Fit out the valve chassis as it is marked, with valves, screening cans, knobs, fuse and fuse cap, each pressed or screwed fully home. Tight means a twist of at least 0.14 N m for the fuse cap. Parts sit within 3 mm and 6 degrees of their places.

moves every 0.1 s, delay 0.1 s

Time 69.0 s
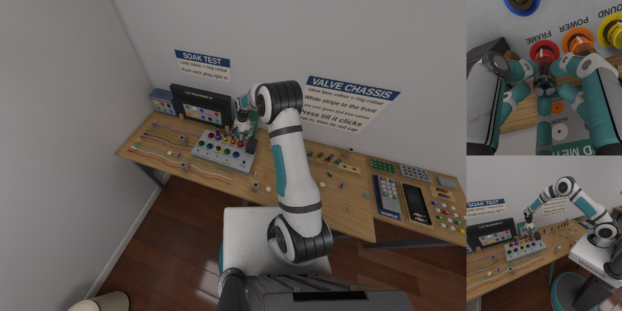C557 R510694416500600500508500600034t500475647i524492647m515521647r485520646l476492647e529569338

R501477499e500480500
R501483499e499483502
R501491499e499490502
hold
hold
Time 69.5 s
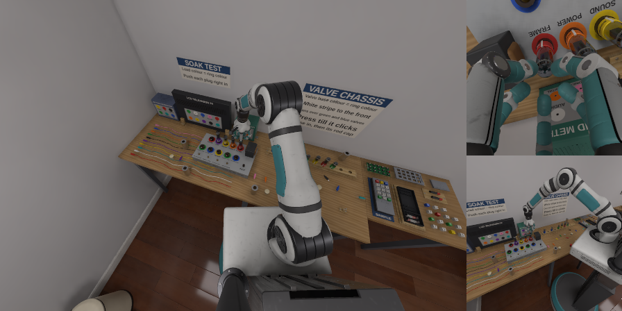C557 R510695416500600500508500600034t500475647i524493647m515520647r485520646l476492647e529568338

hold
hold
R513500496500499500500t500499500i501500500m501500500r499501500l499500499
R527501494500497500500m501501500
R540503491500496500500l499500500
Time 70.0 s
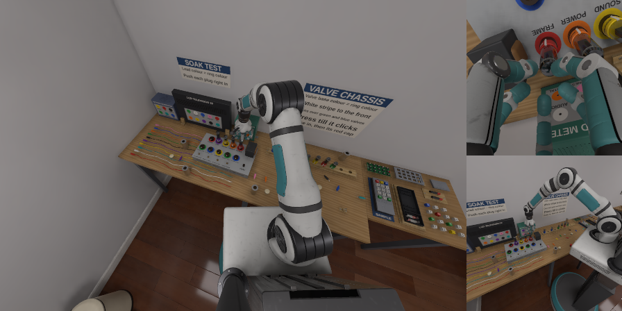C557 R514695415500600500507500600034t500475647i524493647m515520647r485520646l476492647e530568338

R548504489500496500500t500499500
R553504488500496500500
R554504488500495500500
R553504488501495500500
R553504487500495500500
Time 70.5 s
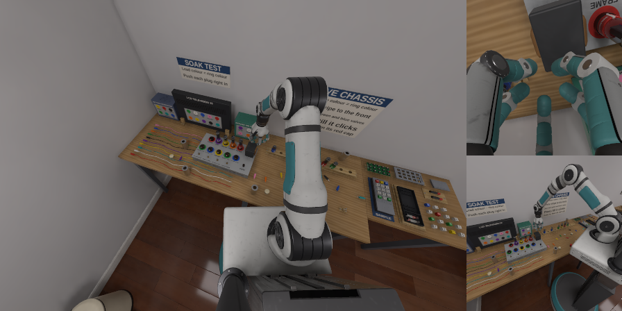C557 R540697410500600500498500600037t500474647i525492647m516521647r485521646l475492647e542564337

R553505487500495500500
R554505488500495499500
R554505488500496499500
R553504488500496500500
R553505488500495500500
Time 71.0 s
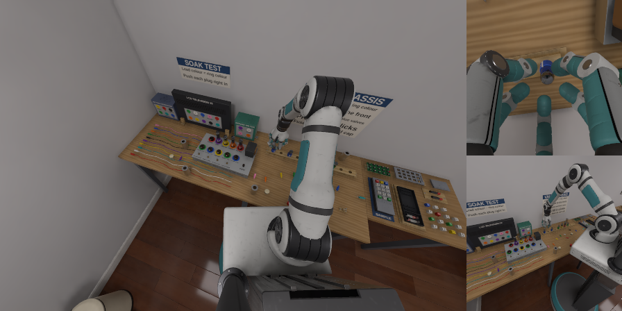C557 R568700405500600500489500599037t500474647i525492647m516521647r485521646l475492647e556563336

R553505488500495499500
R553505488500495499500
R553504488500495500500
R552504487500496500500
R550505488500496499500
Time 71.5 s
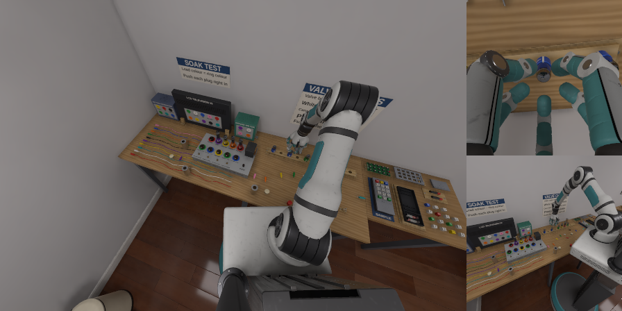C557 R597703399499600500480500598037t500474647i525492647m516521647r485521646l475492647e570566334

R546505489500496499500
R541505491500496499500
R534505492500497500500
R526506493500498500500
R518507495500498499500
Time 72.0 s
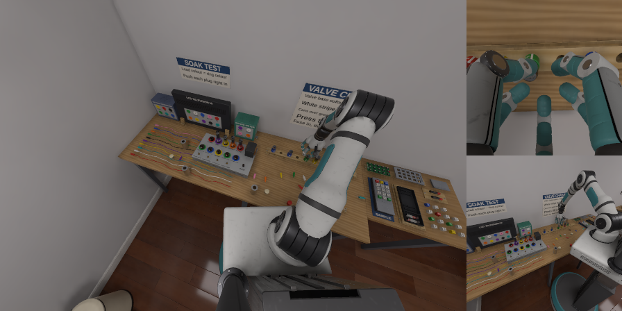C557 R619707395499600500474500596037t500474647i525492647m516521647r485521646l475492647e582571332

R512507497
R505504498
hold
hold
hold
hold
